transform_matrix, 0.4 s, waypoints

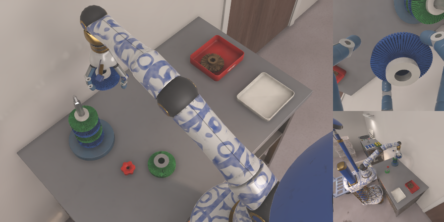R 676 0 291, 0 0 -100, 97 24 0, 101, tips 0 -53 147, 54 27 147, -55 27 147. Base. Camera -2 368 1232, 41 -36 -84, -70 -71 -3
matrix: -0.241 0.970 0.002 0.676 0.970 0.241 -0.003 0.000 -0.003 0.001 -1.000 0.291; gripper: 0.101; thumb: 0.000 -0.053 0.147; index: 0.054 0.027 0.147; middle: -0.055 0.027 0.147
base: 0.000 0.000 0.000

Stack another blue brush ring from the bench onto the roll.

matrix: -0.249 0.968 0.000 0.678 0.968 0.249 -0.004 0.080 -0.004 0.000 -1.000 0.317; gripper: 0.086; index: 0.042 0.025 0.147; middle: -0.043 0.025 0.148
